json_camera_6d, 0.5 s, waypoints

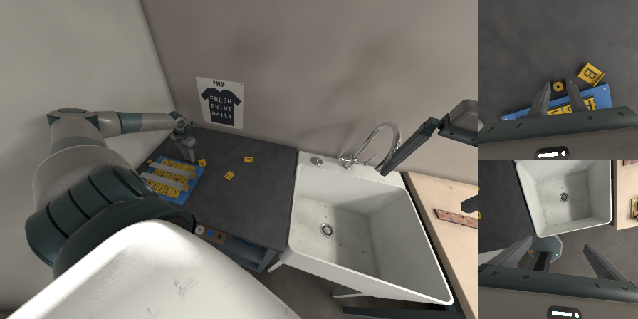R 392 56 337, 0 67 75, 78 47 -42, 128. L -289 -6 929, 0 67 75, 87 37 -33, 38. Base. Head 39 48. Camera 705, 0 -66 -75
{"right": {"position": [0.392, 0.056, 0.337], "rotation": [0.629, -0.580, 0.518, 0.777, 0.470, -0.419], "gripper": 0.128}, "left": {"position": [-0.289, -0.006, 0.929], "rotation": [0.493, -0.650, 0.579, 0.870, 0.368, -0.328], "gripper": 0.038}, "base": [0.000, 0.000, 0.000], "head": [0.680, 0.840]}

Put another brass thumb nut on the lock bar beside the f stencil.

{"right": {"position": [0.392, 0.056, 0.336], "rotation": [0.629, -0.580, 0.518, 0.777, 0.470, -0.419], "gripper": 0.128}, "left": {"position": [-0.289, -0.016, 0.918], "rotation": [0.493, -0.653, 0.575, 0.870, 0.370, -0.326], "gripper": 0.012}, "base": [0.000, 0.000, 0.000], "head": [0.680, 0.840]}
